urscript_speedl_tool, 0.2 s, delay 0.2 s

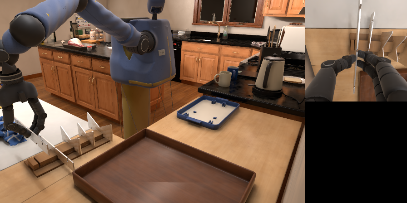R -414 377 646, 5 100 5, 66 -7 74, 0, tips 0 -10 176, 15 10 178, -15 10 177. Base. Camera 537, 0 38 92, 100 -1 0

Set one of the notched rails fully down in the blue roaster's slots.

speedl(in_tool([0.000, 0.000, 0.000, 0.00, 0.00, 0.00]), a=5)
rq_move(255)
set_thumb([0.000, 0.000, 0.000])
set_index([0.000, 0.000, 0.000])
set_middle([0.000, 0.000, 0.000])
set_base([0.000, 0.000, 0.00])
